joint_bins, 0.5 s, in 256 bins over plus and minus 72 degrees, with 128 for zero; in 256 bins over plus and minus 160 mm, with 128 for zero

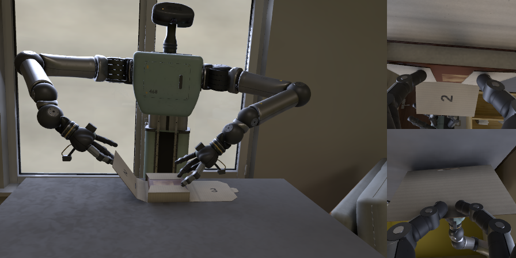R joints 95 58 -111 101 -37 42 -44, 497 -140 934, -14 79 -59, -98 -18 0, 9, tips 0 -14 145, 23 102 129, 0 12 147, -23 103 129. L joints 80 64 -102 121 -32 5 -27, 457 102 874, 14 -70 -70, 98 19 0, 65, tips 0 42 144, 23 -100 132, 0 -40 147, -23 -102 129. Torso joints 703. Base. Camera 1494 110 1255, -98 1 -19, 0 100 7

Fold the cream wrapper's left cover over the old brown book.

122 119 132 132 133 116 135 15 128 129 128 128 128 128 128 128 128 128 128 128 128 128 128 128 128 128 128 130 128 128 128 128 128 128 128 128 128 128 128 128 128 128 128 128
